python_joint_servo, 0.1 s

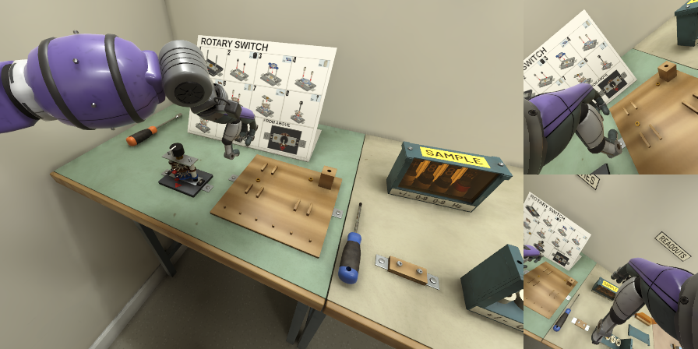R joints 158 28 -65 99 -86 115 -108, 415 -64 425, 0 0 -100, 100 0 0, 96, tips 15 -12 123, 21 106 124, 4 106 125, -13 107 122. L joints 126 68 -93 114 67 -64 48, 542 254 90, -1 -1 -100, -100 9 1, 20, tips 17 -22 107, 17 -70 108, 7 -44 74, -10 -40 66. Torso joints 368. Base. Head 25 42. Camera 180 35 395, 67 31 -67, 42 -91 0
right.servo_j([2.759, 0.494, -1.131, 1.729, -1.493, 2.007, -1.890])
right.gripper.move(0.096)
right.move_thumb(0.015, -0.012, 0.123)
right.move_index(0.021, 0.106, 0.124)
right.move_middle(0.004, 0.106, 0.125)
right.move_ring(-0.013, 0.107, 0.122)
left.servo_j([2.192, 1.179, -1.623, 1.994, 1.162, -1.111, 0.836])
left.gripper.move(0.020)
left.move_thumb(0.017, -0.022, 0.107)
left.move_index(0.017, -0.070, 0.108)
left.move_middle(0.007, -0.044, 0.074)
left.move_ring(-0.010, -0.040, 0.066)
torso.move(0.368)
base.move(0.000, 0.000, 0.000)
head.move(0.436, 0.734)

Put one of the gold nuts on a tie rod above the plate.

right.servo_j([2.757, 0.495, -1.130, 1.732, -1.492, 2.006, -1.889])
left.servo_j([2.173, 0.928, -1.678, 1.945, 0.974, -1.273, 1.287])
left.gripper.move(0.011)
left.move_thumb(0.017, -0.028, 0.107)
left.move_index(0.017, -0.067, 0.108)
left.move_middle(0.007, -0.043, 0.073)
left.move_ring(-0.010, -0.040, 0.065)
